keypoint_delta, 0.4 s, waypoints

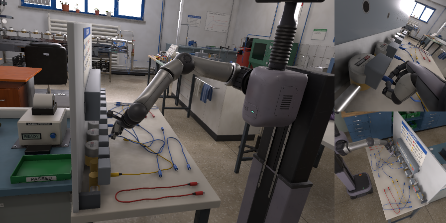R -189 440 881, -44 89 -9, -20 0 98, 1, tips 13 29 89, 15 48 92, 6 38 52, -8 37 47. Base. Camera 1352, 3 32 95, 99 -10 0

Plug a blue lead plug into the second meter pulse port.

R498499500498499503500499494t506521485i505478483m500500501r500500500 B500500500
